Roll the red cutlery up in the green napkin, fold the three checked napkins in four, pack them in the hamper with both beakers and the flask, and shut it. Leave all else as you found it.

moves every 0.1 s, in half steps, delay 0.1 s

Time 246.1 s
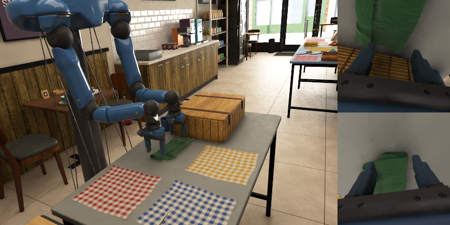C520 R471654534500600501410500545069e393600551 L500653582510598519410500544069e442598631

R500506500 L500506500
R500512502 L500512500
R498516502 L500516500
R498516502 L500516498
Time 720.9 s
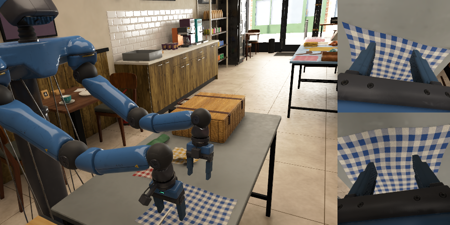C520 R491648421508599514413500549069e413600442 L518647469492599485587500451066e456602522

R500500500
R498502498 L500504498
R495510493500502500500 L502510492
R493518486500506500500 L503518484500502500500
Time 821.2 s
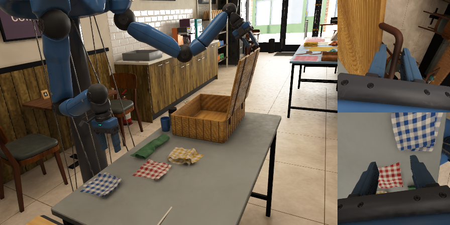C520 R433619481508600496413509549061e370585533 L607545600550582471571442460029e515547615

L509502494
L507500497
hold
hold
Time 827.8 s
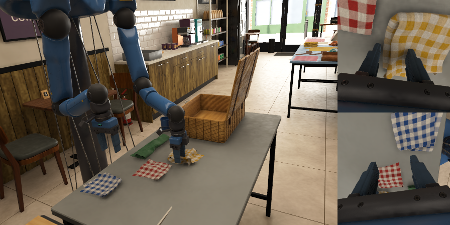C520 R433619481508600496413509549061e370585533 L500659522502600504541496591048e457582585

L500510500500500500500
L500508500
hold
L500502500
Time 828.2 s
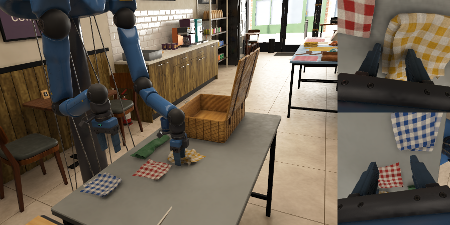C520 R433619481508600496413509549061e370585533 L500661522502600504541496591048e458581585

hold
hold
L500502500500500500493
hold
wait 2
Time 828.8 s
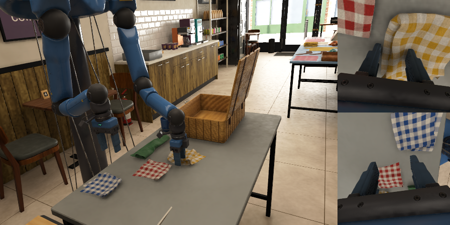C520 R433619481508600496413509549061e370585533 L500661522502600504541496591045e458581585

L500502500500500500493
hold
L498502500500500500497
L498502500500500500490
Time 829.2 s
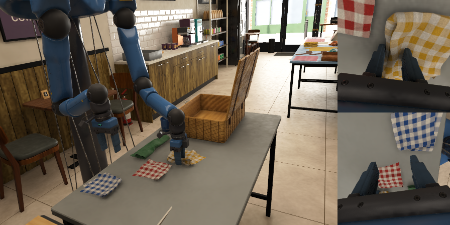C520 R433619481508600496413509549061e370585533 L500661522502600504541495591034e458581585

hold
L500502500500500502509
hold
hold
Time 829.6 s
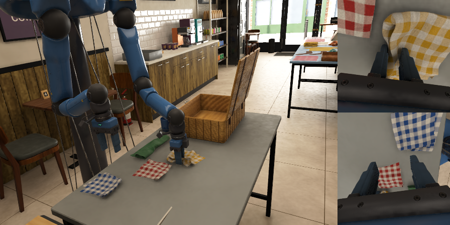C520 R433619481508600496413509549061e370585533 L500661522502600504541495591025e458581585

hold
hold
hold
L500502502
hold
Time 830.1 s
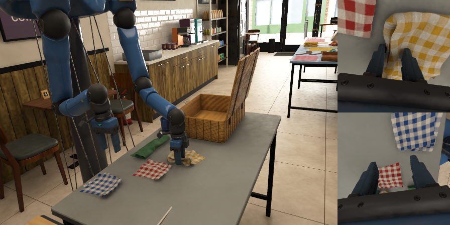C520 R433619481508600496413509549061e370585533 L500661522501600504541496591034e458581585

hold
L500502502500500500490
L500502502500500500490
L500502500500500500490
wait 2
L500502502500500500497
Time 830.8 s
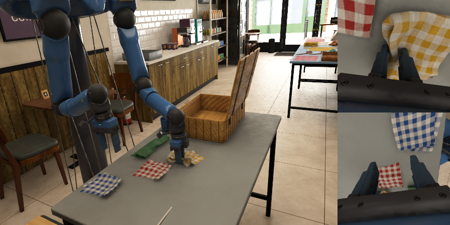C520 R433619481508600496413509549061e370585533 L500661522502600504541495591024e458581585

hold
hold
L498502500500500500490
hold
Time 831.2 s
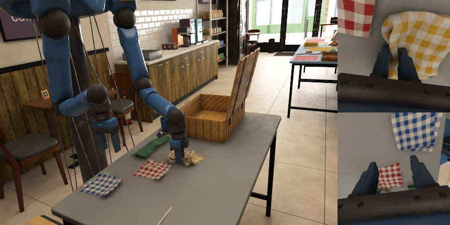C520 R433619481508600496413509549061e370585533 L500661522502600504541495591015e458581585

L500502502500500500497
hold
hold
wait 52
L502496502498500502500
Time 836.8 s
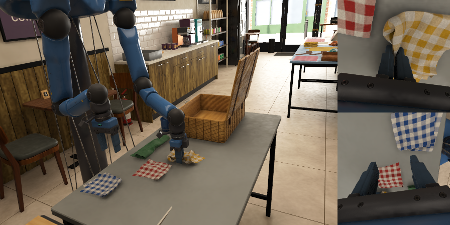C520 R433619481508600496413509549061e370585533 L500661522502600504541495591009e457581585

L501488504496500501500
L501482504496500501495
L501480504495500503500
L501478506
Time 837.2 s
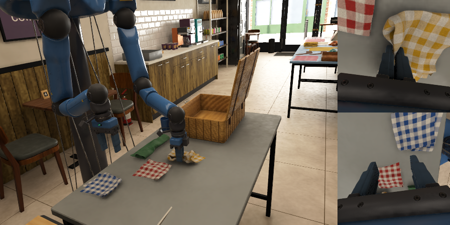C520 R433619481508600496413509549061e370585533 L500658523501600501541498591008e457583588

L503476507498500502500
L502474509
L502474509498502500500
L504472511
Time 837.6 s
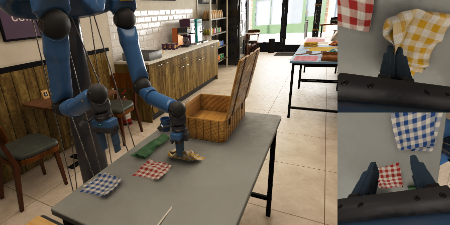C520 R433619481508600496413509549061e370585533 L501654524500600500541500591005e456583590

L504472511
L504476511
L502480511502502500500
L501488504
